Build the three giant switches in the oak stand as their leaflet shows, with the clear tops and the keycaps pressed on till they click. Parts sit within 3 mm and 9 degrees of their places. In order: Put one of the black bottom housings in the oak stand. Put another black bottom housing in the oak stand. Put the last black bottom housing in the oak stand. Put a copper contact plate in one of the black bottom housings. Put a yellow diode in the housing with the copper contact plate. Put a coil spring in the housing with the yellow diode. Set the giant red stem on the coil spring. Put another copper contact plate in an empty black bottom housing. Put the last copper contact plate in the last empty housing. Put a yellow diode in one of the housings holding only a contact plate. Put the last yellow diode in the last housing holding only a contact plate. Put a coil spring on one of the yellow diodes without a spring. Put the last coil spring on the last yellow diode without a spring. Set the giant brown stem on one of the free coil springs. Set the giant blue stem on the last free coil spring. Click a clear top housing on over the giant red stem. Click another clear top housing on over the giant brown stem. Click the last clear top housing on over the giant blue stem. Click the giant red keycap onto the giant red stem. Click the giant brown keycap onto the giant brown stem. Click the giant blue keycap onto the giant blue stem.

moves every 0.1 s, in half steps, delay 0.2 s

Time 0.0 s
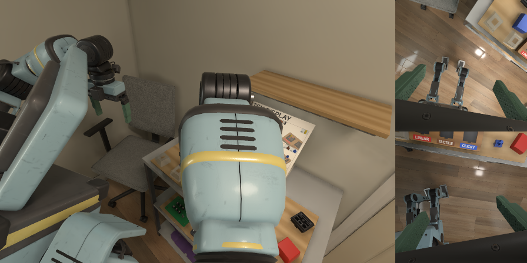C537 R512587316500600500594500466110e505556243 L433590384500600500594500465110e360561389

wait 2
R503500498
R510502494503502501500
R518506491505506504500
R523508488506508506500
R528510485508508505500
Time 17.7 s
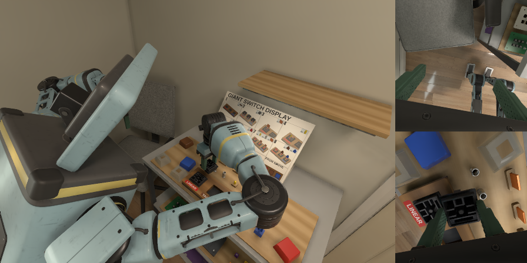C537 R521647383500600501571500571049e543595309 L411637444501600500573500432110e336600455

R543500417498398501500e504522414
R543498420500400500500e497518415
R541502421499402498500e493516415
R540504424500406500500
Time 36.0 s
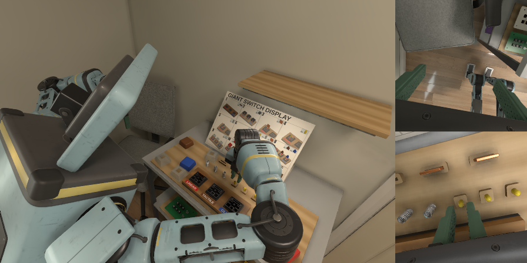C537 R548655374500600501574501433019e545599296 L411637444501600501573500432110e337600455

R500514500
R500506500500500500489
hold
hold
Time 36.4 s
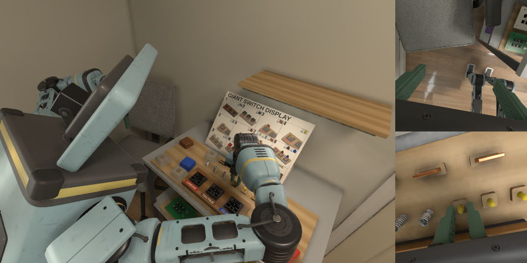C537 R548660374499600500574501433019e546601296 L411637444501600501573500432110e337600455

hold
R500498500500500500497
R500486500
R498468501
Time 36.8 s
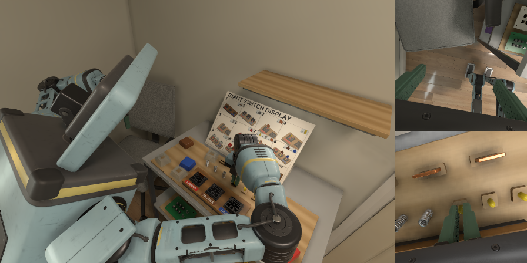C537 R548660374499600500574501433008e546601296 L411637444501600501573500432110e337600455

R484440500
R464422499
R424438495e494468501
R391468494e493468504
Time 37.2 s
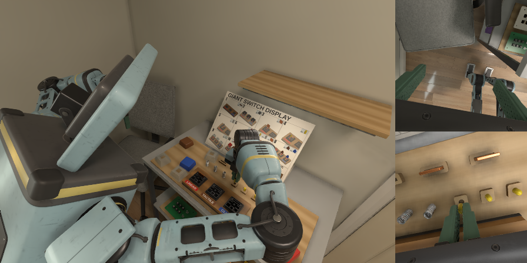C537 R547653374499600501574501433008e545598296 L411637444501600501573500432110e337600455

R374488493
R371498492500500500500
R383510492
R407518493
